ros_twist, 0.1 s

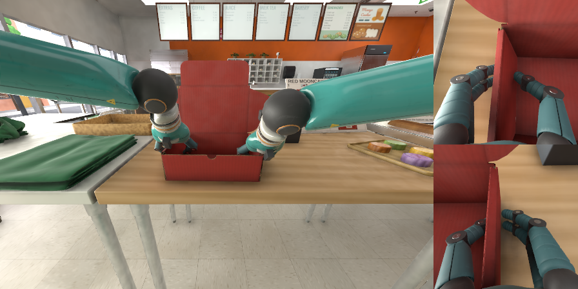R 609 -123 27, 72 -4 -69, -1 -100 6, 10, tips 0 -26 145, 12 1 146, -12 1 146. L 612 120 38, 64 7 -77, 0 -100 -10, 23, tips 0 22 143, 12 -18 144, -12 -20 144. Base. Head 0 22. Camera 200 0 228, 93 0 -37, 0 -100 0

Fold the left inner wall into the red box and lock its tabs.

right_twist: {linear: {x: 0.000, y: 0.000, z: 0.000}, angular: {x: 0.00, y: 0.00, z: 0.00}}
right_gripper: {position: 0.009}
right_thumb: {thumb_x: 0.000, thumb_y: 0.000, thumb_z: 0.000}
right_index: {index_x: 0.000, index_y: 0.000, index_z: 0.000}
right_middle: {middle_x: 0.000, middle_y: 0.000, middle_z: 0.000}
left_twist: {linear: {x: 0.004, y: 0.027, z: -0.030}, angular: {x: -0.31, y: 0.06, z: 0.05}}
left_gripper: {position: 0.010}
left_thumb: {thumb_x: 0.000, thumb_y: 0.014, thumb_z: 0.006}
left_index: {index_x: 0.000, index_y: 0.000, index_z: 0.000}
left_middle: {middle_x: 0.000, middle_y: 0.000, middle_z: 0.000}
cmd_vel: {linear: {x: 0.000, y: 0.000}, angular: {z: 0.00}}
head: {pan: 0.00, tilt: 0.00}
